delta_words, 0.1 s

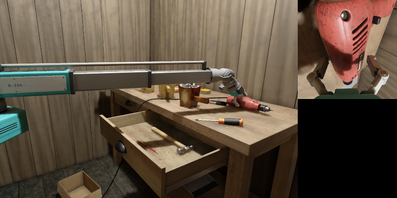R 522 283 1041, 62 76 17, 65 -63 43, 70. Camera 488, 0 25 97, 100 0 0

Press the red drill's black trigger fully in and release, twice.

R right 1 down 3 ccw 1 tipleft 1
